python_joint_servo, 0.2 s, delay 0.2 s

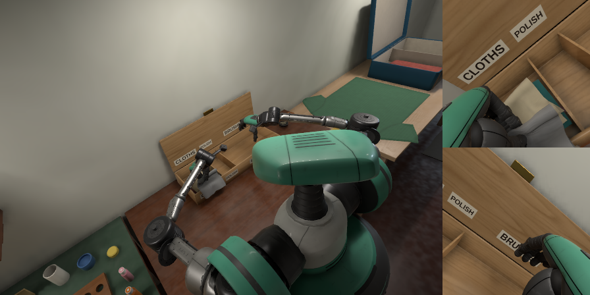R joints 67 73 -58 113 48 -55 47, 582 -305 984, 27 0 -96, 96 0 27, 85, tips 15 -4 124, 21 96 125, 4 96 125, -12 97 122, -28 98 106. L joints 82 18 -79 84 46 -79 64, 585 -15 896, -8 0 -100, -100 3 8, 0, tips 14 -38 125, 18 -54 126, 3 -52 126, -12 -47 121, -27 -88 110. Torso joints 236. Base. Camera -99 291 1692, 65 -40 -65, -63 -76 -15
right.servo_j([1.173, 1.277, -1.004, 1.971, 0.841, -0.966, 0.812])
right.gripper.move(0.085)
right.move_thumb(0.015, -0.004, 0.124)
right.move_index(0.021, 0.096, 0.125)
right.move_middle(0.004, 0.096, 0.125)
right.move_ring(-0.012, 0.097, 0.122)
right.move_little(-0.028, 0.098, 0.106)
left.servo_j([1.433, 0.317, -1.381, 1.466, 0.796, -1.377, 1.116])
left.gripper.move(0.000)
left.move_thumb(0.014, -0.038, 0.125)
left.move_index(0.018, -0.054, 0.126)
left.move_middle(0.003, -0.052, 0.126)
left.move_ring(-0.012, -0.047, 0.121)
left.move_little(-0.027, -0.088, 0.110)
torso.move(0.236)
base.move(0.000, 0.000, 0.000)

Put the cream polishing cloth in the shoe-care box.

right.move_middle(0.004, 0.097, 0.125)
left.servo_j([1.437, 0.259, -1.369, 1.324, 0.841, -1.353, 1.035])
left.move_thumb(0.018, -0.063, 0.115)
left.move_index(0.019, -0.038, 0.120)
left.move_middle(0.004, -0.046, 0.122)
left.move_ring(-0.012, -0.047, 0.122)
left.move_little(-0.027, -0.089, 0.109)
